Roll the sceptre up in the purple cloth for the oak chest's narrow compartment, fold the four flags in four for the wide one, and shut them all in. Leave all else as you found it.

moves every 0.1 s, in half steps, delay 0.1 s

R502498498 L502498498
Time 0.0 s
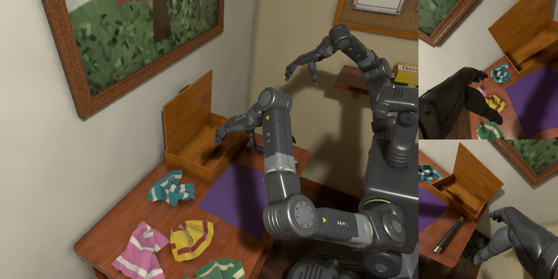C538 R596648534500600500412500547096t515488623i521606624m504606625r487607622l472604602e678644546 L524657441500600500588500453096t515512623i521394624m504394625r487393622l472396602e549645359

hold
R500500494498498500500
R499504490494498500500
R497508486490496499500
R497512482488494497500
R497516476484492497500
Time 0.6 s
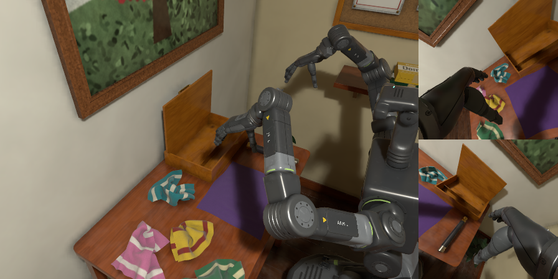C538 R596650532501600495411503545096t515488623i521606624m504606625r487607622l472604602e678645547 L524657441500600500588500453096t515512623i521394624m504394625r487393622l472396602e549645359

R498518470478490497500e502504502
R496518466474490496500e502504502
R496518462470488496500e500508504
R497518456466488496500e498512506
R497516454462488496500e498514506
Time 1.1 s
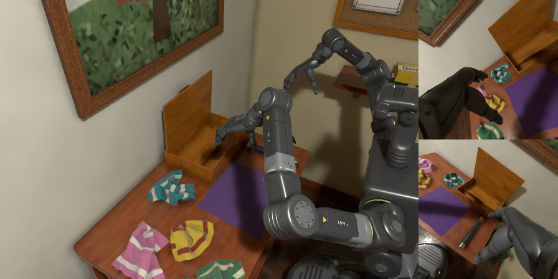C538 R595655523506596473407515534096t515488623i521606624m504606625r487607622l472604602e678647548 L525657441500600500588500453096t515512623i521394624m504394625r487393622l472396602e549645359

R499512450458488495500e498514506
R501508446452488493500e500518508
R501500444448490493500e500516508
R501492446444492495500e500518508
R501484448440494494500e504522508
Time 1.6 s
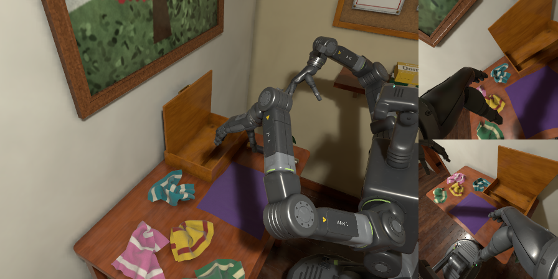C538 R595657508515576437406531514096t515488623i521606624m504606625r487607622l472604602e678650549 L525657441500600500588500453096t515512623i521394624m504394625r487393622l472396602e549645359

R499474454436496492500e500522508
R496464464432498490500e500522508
R494454472429500490500e502524508
R491446483427504487500e504520506
R484440497425508483500e504520506
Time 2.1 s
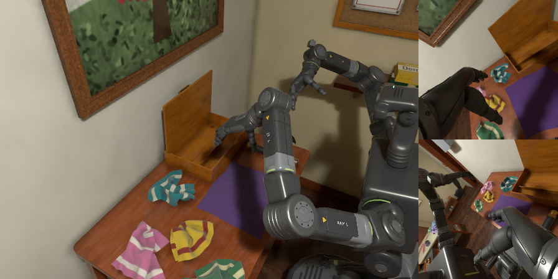C538 R594646497521526406409540490096t515488623i521606624m504606625r487607622l472604602e678656552 L524657441500600500588500453096t515512623i521394624m504394625r487393622l472396602e549645359

R477436511421512481500e506522506
R470434524417514477500e506524506
R462436538414514469500e502524506
R453442549410514460500e500522506
R442452557407514450500e498522506
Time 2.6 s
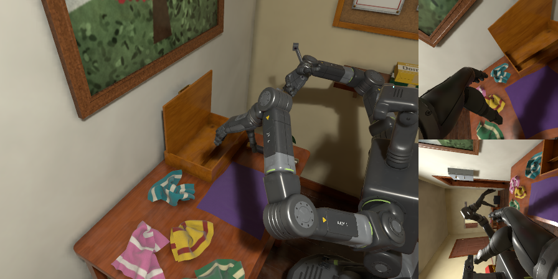C538 R585627504507452413416544468096t515488623i521606624m504606625r487607622l472604602e679661553 L524657441500600500588500453096t515512623i521394624m504394625r487393622l472396602e549645359

R430466564402512440500e498516504
R422492567400508430500
R412522567395506421500
R410550561395504415500
R413578551399502414500
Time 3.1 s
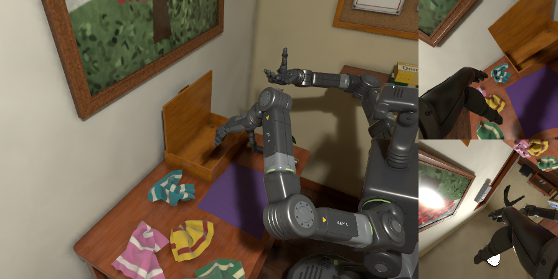C538 R562623525455412484440543432096t515488623i521606624m504606625r487607622l472604602e677666554 L524657441500600500588500453096t515512623i521394624m504394625r487393622l472396602e549645359

R423598539403504416500
R438616528411506416500
R453624519419506419500
R469626510427510423500e478510503 Le500500500
R486626505434512426500e476518503
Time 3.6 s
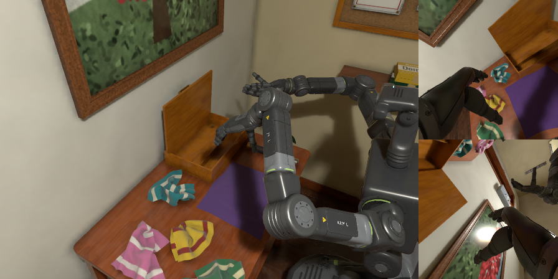C538 R543655536410479538459513410096t515488623i521606624m504606625r487607622l472604602e673668555 L524657441500600500588500453096t515512623i521394624m504394625r487393622l472396602e549645359

R500620500442512428500e478518503
R512610493448510431500e476512501
R523600489456510435500e478514501
R531590486460508437500e476508499
R535580484466506442500e476508499
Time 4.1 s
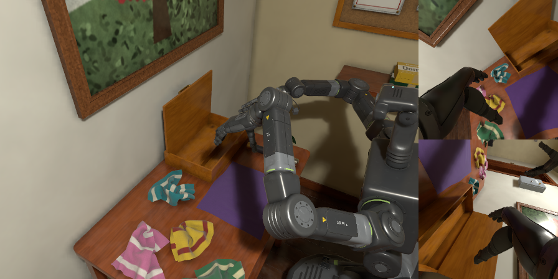C538 R546688536425553539452497412096t515488623i521606624m504606625r487607622l472604602e667672555 L524657441500600500588500453096t515512623i521394624m504394625r487393622l472396602e549645359

R541568484469504446500e476510499
R543556485473504450500e476512499 L500500498
R543544485475502452500e478512499
R543536485477500456500e480512499
R543528487480498461500e482512499
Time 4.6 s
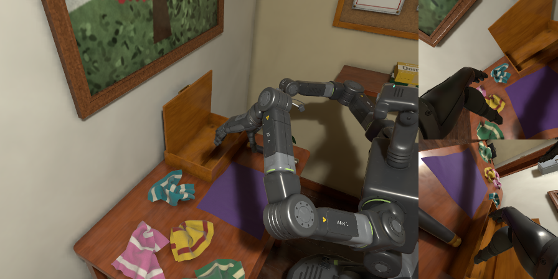C538 R558706531461590521448497415096t515488623i521606624m504606625r487607622l472604602e662675555 L524657441500600500588500453096t515512623i521394624m504394625r487393622l472396602e549645359

R541520486484496465500e484512499
R537514488486496469500e484510497
R533510490486496473500e486508497
R529506490487496477500e488506497
R527508492489496479500e488508499
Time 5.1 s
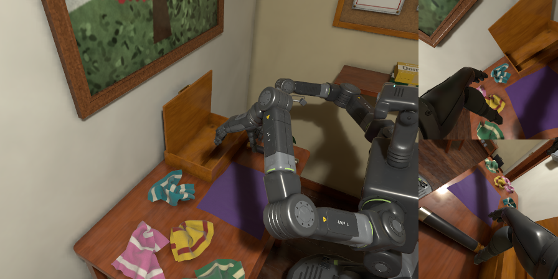C538 R569712528488599506451499413096t515488623i521606624m504606625r487607622l472604602e659678555 L525657441500600500588500453096t515512623i521394624m504394625r487393622l472396602e549645359

R520502493493496484500e490506499
R516500495495498488500
R512498497496498492500
R508498496
hold
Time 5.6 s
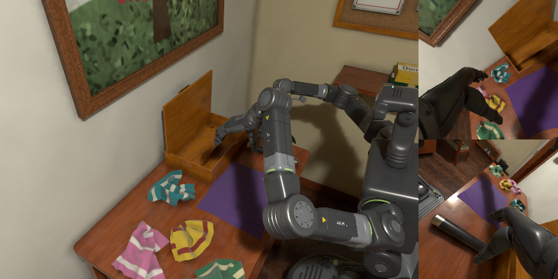C538 R573713527500600500453500412096t515488623i521606624m504606625r487607622l472604602e657679554 L524657441500600500588500453096t515512623i521394624m504394625r487393622l472396602e549645359

R500498498500500500500
hold
hold
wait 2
R502496496
R504494496
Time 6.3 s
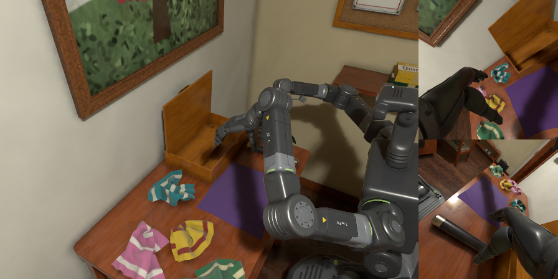C538 R573713527500600500453500412096t515488623i521606624m504606625r487607622l472604602e657679554 L524657441500600500588500453096t515512623i521394624m504394625r487393622l472396602e549645359

hold
hold
hold
R504508498t500505501i500495501m500494500r500495500l500496502
R506520496500502500500t500511501i500489501m500489500r500489500l500492504
R510534497500504500500t500511501i500488501m500488500r500488500l500492504
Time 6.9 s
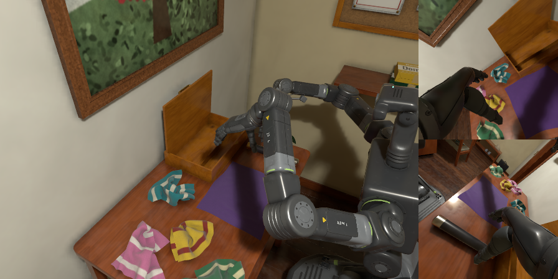C538 R574713526500600500453500412096t515489623i521605625m504605625r488606622l472604603e657679554 L524657441500600500588500453096t515512623i521394624m504394625r487393622l472396602e549645359

R512542497500504500500t500513500i500488500m500488500r500488500
R512546495500504500500t500504500i500499500m500499500r500494500l501495502
R510548495t500518501i500492501m500495500r500494500l501494503
R508548496500502500500t500504500i500497500m500496500r500497500l500494502
R506550498i500497500m500495500r500497500
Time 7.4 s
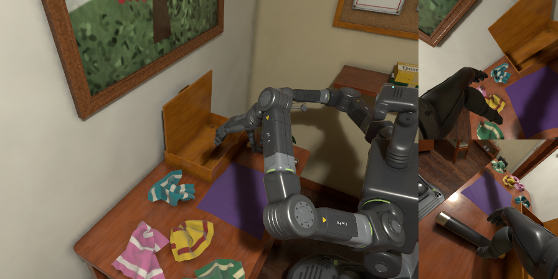C538 R576724526500600500450500413072t515505625i521591626m504593625r488590622l472593608e661684555 L524657441500600500588500453096t515512623i521394624m504394625r487393622l472396602e549645359

R504550498i500499499m500497500r500498500
R502548498t500512499i500496500m500497500
R500538498t500499500i500499500m500499500e500510498
R500526498l500503499e498502500
R500512498
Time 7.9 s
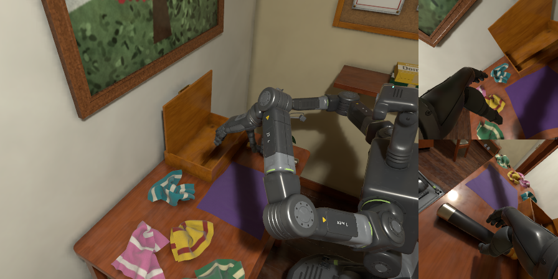C538 R577737526500600500450500413056t515515624i521585626m504586625r488587622l473586610e663688555 L524657441500600500588500453096t515512623i521394624m504394625r487393622l472396602e549645359

R502504498
Rl499503499
hold
Rt500502500i500498500m500497500r500497500l499502499
Rt500505500i500496500m500495500r500495500l499500499
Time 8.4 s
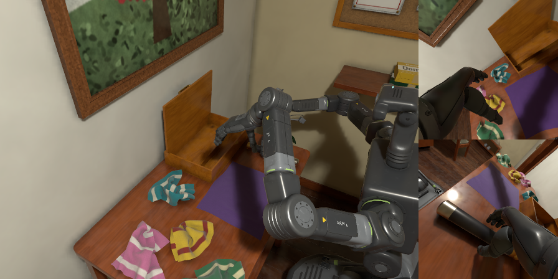C538 R577739525500600500450500413064t515507624i521586626m504587625r488587622l473586610e663688555 L524657441500600500588500453096t515512623i521394624m504394625r487393622l472396602e549645359

Rm500495500r500495500l499500499
Rt500504500i500496500m500495500r500495500l499501499
Rt500504500i500496500m500495500r500495500l499503498
Rt500504500i500496500m500495500r500495500l499504498
Rt500504500i500495500m500495500r500495500l499508498
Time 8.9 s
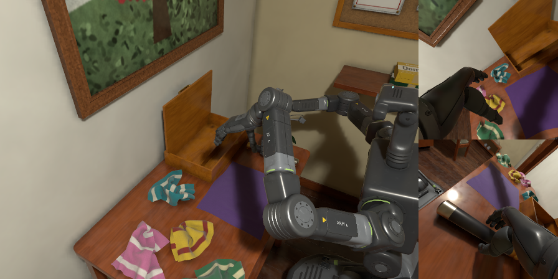C538 R577739525500600500450500413051t515513625i521580626m504579625r488579622l473582611e663688555 L524657441500600500588500453096t515512623i521394624m504394625r487393622l472396602e549645359

Rt500504500i500495500m500495500r500495500l499508498
Rt500504500i500494500m500495500r500495500
Rt500504500i500494500m500495500r500495500
Rt500504500i500494500m500495500r500495500
Rt500504500i500494500m500495500r500495500
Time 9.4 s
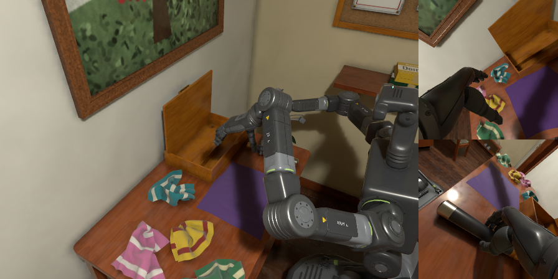C538 R577739525500600500450500413038t515519625i521572626m504572625r488572622l472590609e663688555 L524657441500600500588500453096t515512623i521394624m504394625r487393622l472396602e549645359

Rt500504500i500493500m500500499r500495500
Rt500506499i500496499m500499499r500497500
Rt501516497i500493498m500497499
Rt502526493i500488496m500494498r500496499l500499500
Rt502526492i500487496m500494498
Rt502527492i499486496m500492498
Rl500498500
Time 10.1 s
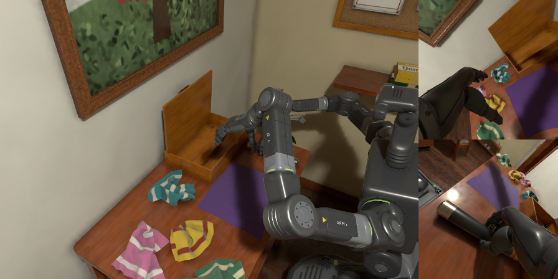C538 R577739526500600500450500413033t516521624i521569626m504569625r487569622l472589609e663688555 L524657441500600500588500453096t515512623i521394624m504394625r487393622l472396602e549645359

Ri499485496
Rr500495498
R500494498l500499500
R500480498500502500500
R498464494500504500500
R495452484500512500500t500526493r501497499l500499500
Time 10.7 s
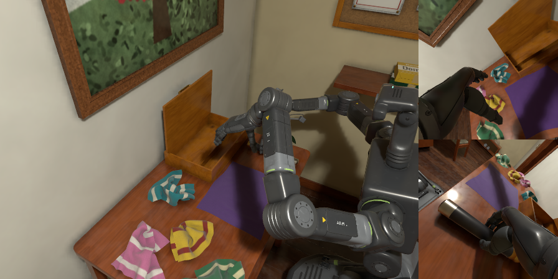C538 R577737525500600500449500414032t516522624i521569626m504569625r487568621l472586609e663688555 L524657441500600500588500453096t515512623i521394624m504394625r487393622l472396602e549645359

R488450473500520500500
R482464463500526500500
R479484455500530500500
R477496450500534500500l500499500
R475496448500534500500
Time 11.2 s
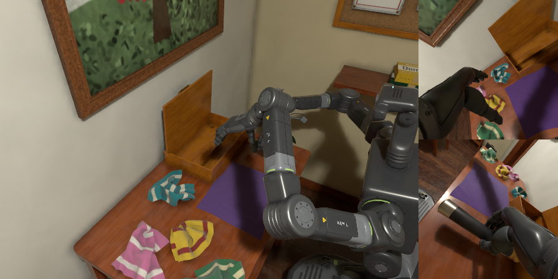C538 R573730517501600500432500427032t516522624i521569626m504569625r488568621l472585609e662685555 L524657441500600500588500453096t515512623i521394624m504394625r487393622l472396602e549645359

R475496448500534502500e474484494
R475496448500534502500
R475496446500534500500
R477498449500534500500t499526492l500499500
R477498450500534500500
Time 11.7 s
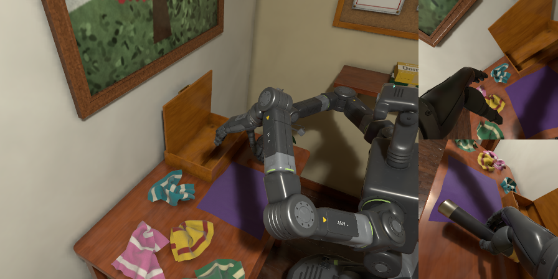C538 R566730504501600500413501451032t516522624i521569626m504569625r488568621l472584609e655682554 L524657441500600500588500453096t515512623i521394624m504394625r487393622l472396602e549645359

R477496450500534500500
R475496450500534500500
R475498448500534502500
R475498448500536502500e437490474
R477498449500536500500
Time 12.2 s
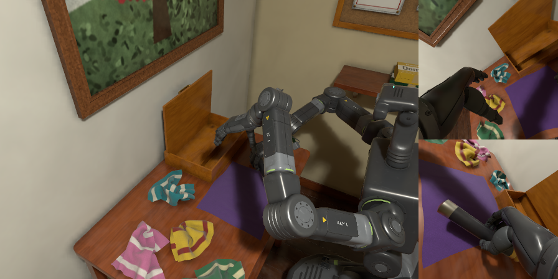C538 R559730491500600500402500480032t516522624i521569626m504569625r488569621l472583609e642680550 L524657441500600500588500453096t515512623i521394624m504394625r487393622l472396602e549645359

R477496450500534500500
R475496448500534500500
R477496450500534502500
R477496449500534502500
R477498450500534500500
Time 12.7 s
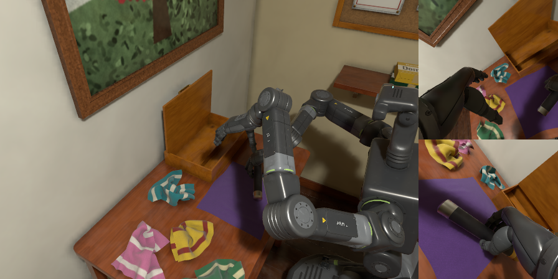C538 R552730477500600500401500512032t515522624i521569626m504569625r488569621l472583609e625679541 L524657441500600500588500453096t515512623i521394624m504394625r487393622l472396602e549645359

R477498450502534500500e436492440
R477498450502534500500e438490436
R477496452500534500500e444496434
R479502455500532500500e450504437
R480508461500528500500e458506441
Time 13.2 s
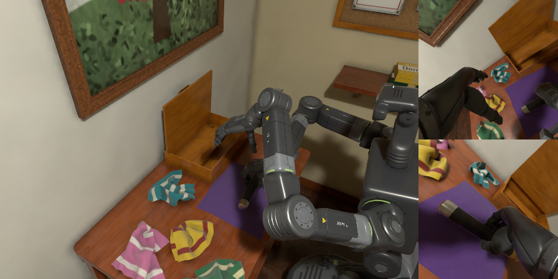C538 R545730464500600500409500542032t515522624i521569626m504569625r488569621l472583609e609678525 L524657441500600500588500453096t515512623i521394624m504394625r487393622l472396602e549645359

R489522475500518500500
R497528490
R502520500
hold
hold
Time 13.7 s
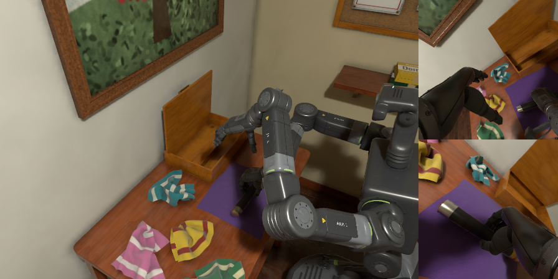C538 R543736460500600500414500552032t515522624i521569626m504569625r488569621l472583609e603681516 L524657441500600500588500453096t515512623i521394624m504394625r487393622l472396602e549645359

hold
hold
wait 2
R504496502
hold
R502496502t499525493m501492497r500497500l500499500
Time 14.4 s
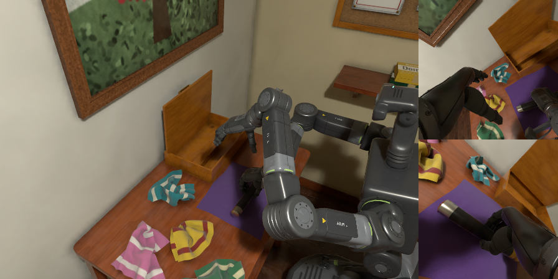C538 R543736460500600500414500552032t515522624i521569626m504569625r488569621l472583609e603681517 L524657441500600500588500453096t515512623i521394624m504394625r487393622l472396602e549645359

hold
hold
R502498500
R504502500
R504506500i500486496r500495499l500499500
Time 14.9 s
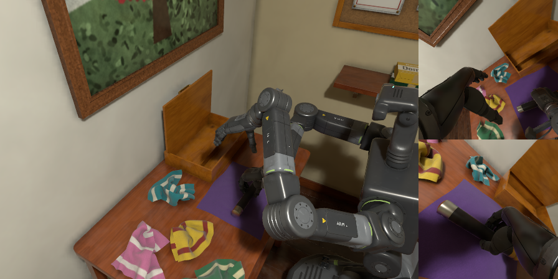C538 R543736460500600500414500552032t515522624i521569626m504569625r487569622l472582609e603681517 L524657441500600500588500453096t515512623i521394624m504394625r487393622l472396602e549645359

R502506500
R502506502
R502504500
hold
hold
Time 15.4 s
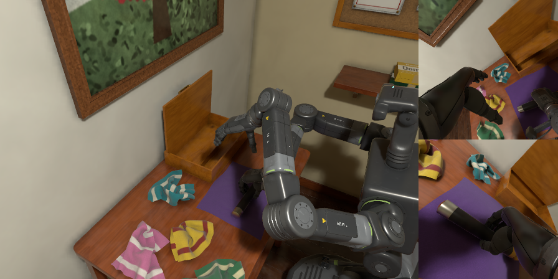C538 R543738460500600500414500552032t515522624i521569626m505569625r487569622l472581609e603682517 L524657441500600500588500453096t515512623i521394624m504394625r487393622l472396602e549645359

hold
R506498504
R507498508
hold
R504496504
hold
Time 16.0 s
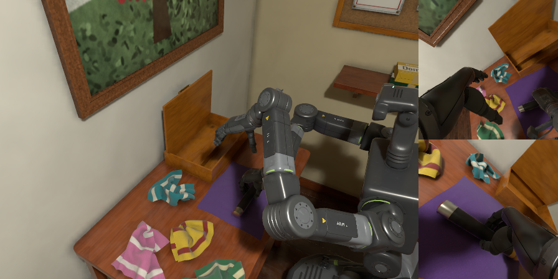C538 R543739461500600500414500552032t515522624i521569626m505569625r487569622l472581609e603683518 L524657441500600500588500453096t515512623i521394624m504394625r487393622l472396602e549645359

hold
R502498500t500520495i499489497m500493498r501496499l500499500
Rt500507499i500496499m500498499r500499500
Rt500499500i500501500m500501500r500501500l500501500
Rt500499500m500502500r500502500l500502500
Rt500499500i500502500m500502500r500502500l500503500
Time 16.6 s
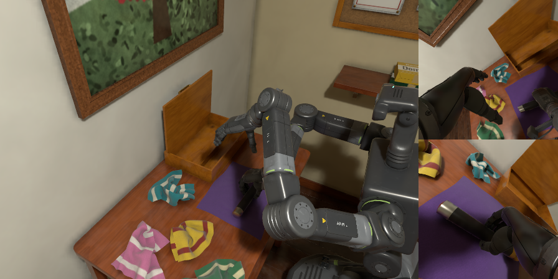C538 R543739461500600500414500552035t515520625i521570626m504570625r487570622l472581609e603683518 L524657441500600500588500453096t515512623i521394624m504394625r487393622l472396602e549645359

Rt500498500i500502500m500503500r500503500l500504500
Rt500495500i500507500m500506500r500507500l500506500
Rt500491499i500510500m500510500r500511499l501506500
Rt500494500l501502500
Rt500497500l500502500
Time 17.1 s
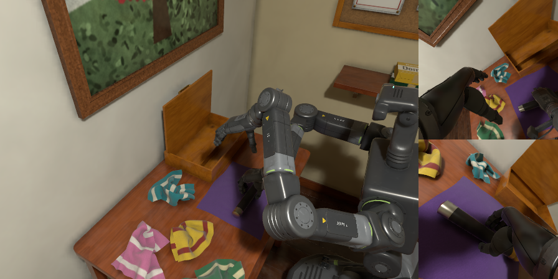C538 R543739461500600500414500552050t515513624i521578626m504578625r487579622l472589609e603683518 L524657441500600500588500453096t515512623i521394624m504394625r487393622l472396602e549645359

Rl500499500
Rt500501500
hold
Rl500496500
Rl499500499
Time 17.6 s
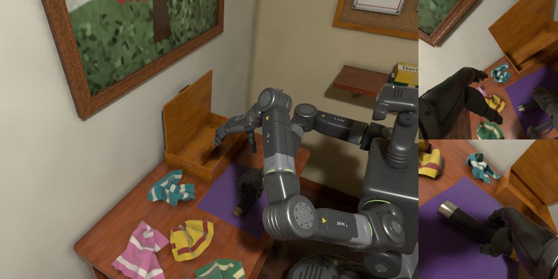C538 R543739461500600500414500552054t515512624i521581626m504581625r487582621l473585610e603683518 L524657441500600500588500453096t515512623i521394624m504394625r487393622l472396602e549645359

Rl499500499
Rl499503498
R502494500l499503498
R504476502l499504498
R506456502l499504498
R506448502l499504498e504468504
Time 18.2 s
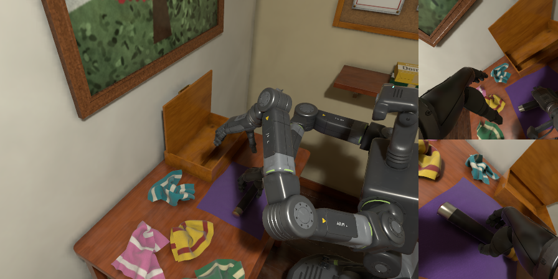C538 R544736461500600500414500552054t515512624i521581626m504581625r487582621l473581611e603682518 L524657441500600500588500453096t515512623i521394624m504394625r487393622l472396602e549645359

R506450502l499504498
R504466500l499504498
Rl499504498
Rl499503498
Rl499503498
